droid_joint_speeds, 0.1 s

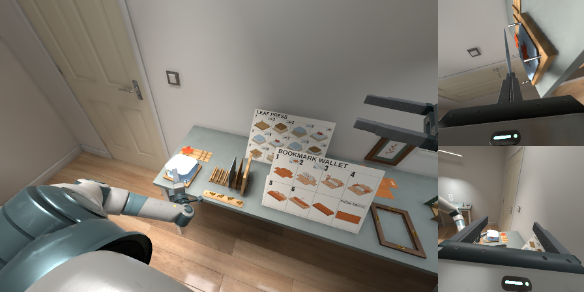R joints 47 16 -7 97 -83 83 -38, 659 -60 574, 11 99 -10, 99 -11 0, 128. L joints 13 49 -69 95 -41 -99 -151, 487 546 90, 61 78 -11, -15 -2 -99, 1. Torso joints 904. Base. Camera 125 45 833, 60 39 -70, 54 -84 0

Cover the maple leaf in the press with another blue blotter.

[0.00, 0.00, 0.00, 0.00, 0.00, 0.00, 0.00, 0.00, -0.02, -0.15, -0.03, -0.30, -0.05, 0.10, 0.14, 1.00, 0.000, 0.000, 0.000, 0.00]
